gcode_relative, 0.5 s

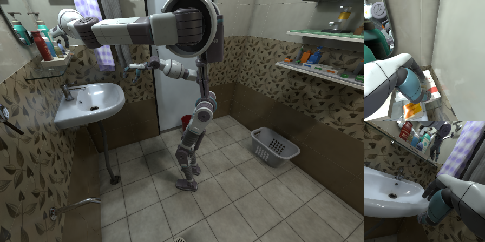R 578 -155 969, 49 23 -84, 84 13 52, 55, tips 21 20 153, 30 96 154, 6 96 155. L 1042 -58 1211, 39 -38 -84, -74 -68 -3, 27, tips 21 -26 153, 22 -91 155, 9 -54 93. Base. Camera -145 913 1417, 20 -78 -59, -97 -25 1

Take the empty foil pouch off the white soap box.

T1 G91 G1 X0.0 Y0.0 Z0.0 A0.0 B0.0 C0.0 S55.1
T2 G91 G1 X4.8 Y0.9 Z-11.6 A0.0 B0.0 C0.0 S26.7
